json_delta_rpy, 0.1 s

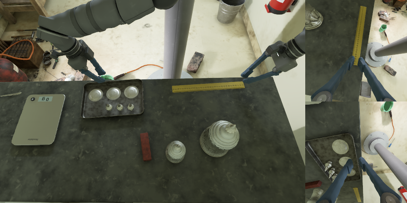R 382 -412 927, 2 25 -97, -100 7 0, 22. L 482 180 918, -4 -48 -88, -100 9 0, 12. Camera 828 -228 1523, -44 2 -90, 14 99 -4

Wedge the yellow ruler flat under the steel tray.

{"right": {"position": {"x": -0.1, "y": 0.0, "z": -1.1}}, "left": {"position": {"x": -0.1, "y": 0.0, "z": -1.0}}}
